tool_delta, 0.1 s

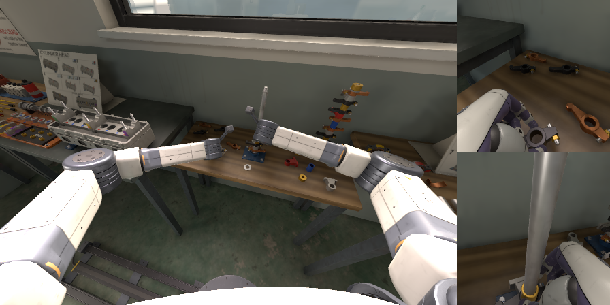R 136 475 544, -31 87 39, 79 0 61, 13, tips 16 26 125, 15 64 126, 7 45 63, -10 43 56, -22 42 51. L -44 542 534, 38 87 32, 64 0 -77, 12, tips 15 -28 124, 15 -66 125, 7 -43 68, -10 -40 61, -21 -40 55. Base. Head -4 46. Camera 583, 0 72 69, 100 0 0

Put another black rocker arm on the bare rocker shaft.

R500500500500500500511t500492500i500510500m500500502r500500503l500500503 L503500495500500500488t501483495i503516495m500500497r500499497l500500498 B500500500 E500500
